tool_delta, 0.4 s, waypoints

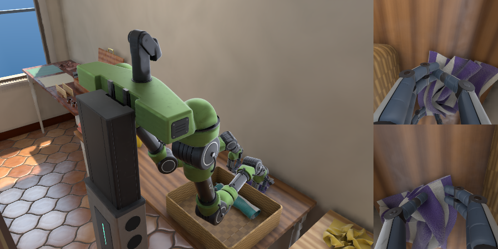R 395 1096 1269, 9 99 8, -75 12 -65, 32, tips 0 -25 146, 12 24 147, -12 24 147. L 276 1069 1413, 0 100 0, 76 0 65, 0, tips 0 2 143, 12 -2 145, -12 -1 145. Base. Camera 1920, 0 48 88, 100 -1 0

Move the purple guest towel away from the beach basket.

R500500501500500500500t500500500i500501500m500500500 L501498519t500503501i500498501m500499500 B500500500
